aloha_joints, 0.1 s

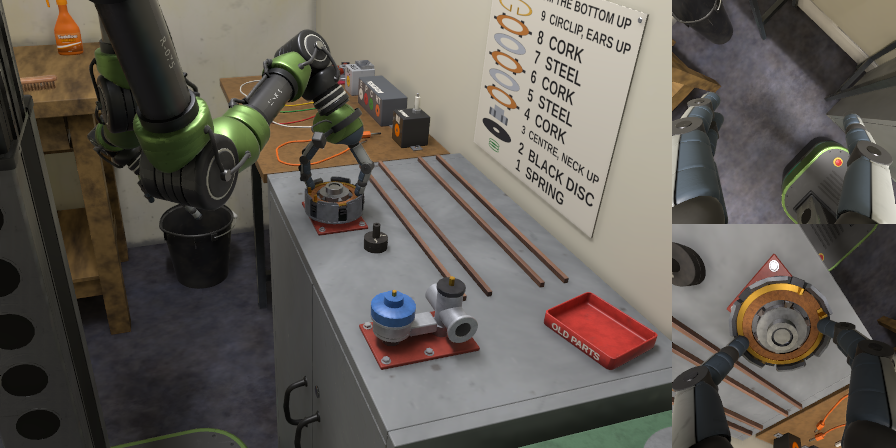R joints -49 11 95 -39 -101 -103, 422 81 965, -3 2 -100, -79 61 3, 85, tips 0 -47 146, 12 43 148, -12 66 146. L joints 102 -9 75 37 -93 9, 144 509 738, 33 33 -88, 63 -77 -5, 126, tips 0 75 145, 12 -74 147, -12 -74 147. Torso joints 748. Base. Camera 101 -938 1500, 26 82 -50, 96 -29 2
[1.772, -0.162, 1.313, 0.643, -1.619, 0.162, 1.00, 0.000, 0.075, 0.145, 0.012, -0.074, 0.147, -0.012, -0.074, 0.147, -0.863, 0.197, 1.662, -0.682, -1.770, -1.790, 0.67, 0.000, -0.047, 0.146, 0.012, 0.043, 0.148, -0.012, 0.066, 0.146, 0.748, 0.000, 0.000, 0.000]

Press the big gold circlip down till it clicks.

[1.770, -0.163, 1.315, 0.643, -1.619, 0.164, 1.00, 0.000, 0.075, 0.145, 0.012, -0.074, 0.147, -0.012, -0.074, 0.147, -0.860, 0.195, 1.651, -0.686, -1.758, -1.786, 0.69, 0.000, -0.050, 0.145, 0.012, 0.042, 0.149, -0.012, 0.066, 0.147, 0.747, 0.000, 0.000, 0.000]
